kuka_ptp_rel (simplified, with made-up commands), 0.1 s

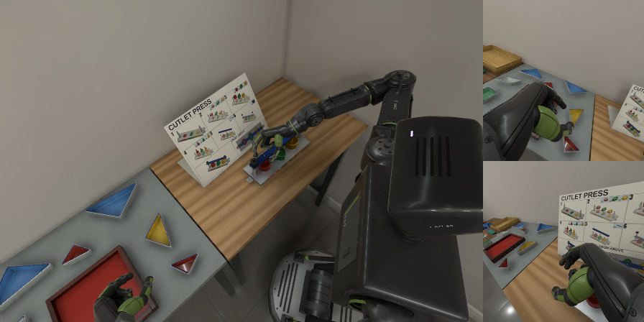R joints 81 101 -94 135 84 -20 62, 382 -248 173, 15 76 -63, 98 -18 1, 44, tips 15 17 124, 23 76 125, 6 76 125, -10 40 66, -21 39 59. L joints 74 71 -50 105 95 -56 59, 523 254 322, 14 -75 -64, -98 -18 -1, 18, tips 15 -24 124, 15 -70 126, 7 -44 74, -10 -40 66, -21 -39 59. Torso joints 454. Base. Camera 245 258 886, 24 -53 -81, -94 -32 -6

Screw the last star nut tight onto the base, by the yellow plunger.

R: PTP_REL {A1 1.34, A2 0.49, A3 2.97, A4 0.41, A5 3.39, A6 -3.19, A7 -0.58}
R: GRIP(63.6)
R: SET_thumb({thumb_x 0.0, thumb_y -7.5, thumb_z 0.5})
R: SET_index({index_x 0.0, index_y 8.1, index_z 0.5})
R: SET_middle({middle_x 0.0, middle_y 8.0, middle_z 0.0})
L: GRIP(17.3)
